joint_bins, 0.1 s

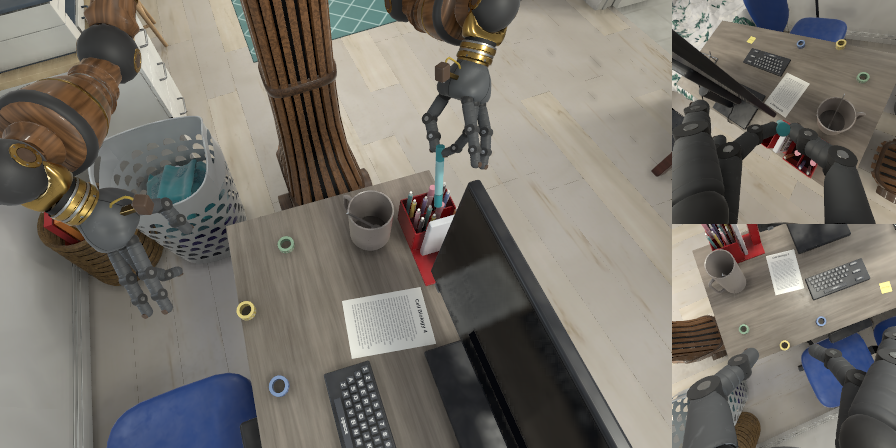R joints 44 26 66 49 -104 17, 679 -370 390, 18 44 -88, 94 -34 3, 58, tips 0 -39 145, 23 103 129, 0 37 147, -23 103 129. L joints 19 -1 103 29 -89 25, 635 117 368, 48 -50 -72, -87 -38 -32, 8, tips 0 13 144, 23 -87 141, 0 -13 146, -23 -78 145. Torso joints 945. Camera 1010 -177 928, -46 10 -88, 33 94 -7

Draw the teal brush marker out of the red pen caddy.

128 128 128 128 128 128 117 128 128 128 128 128 128 128 128 128 128 128 128 124 128 132 132 133 113 0 128 128 128 128 128 128 128 128 128 128 128 128 128
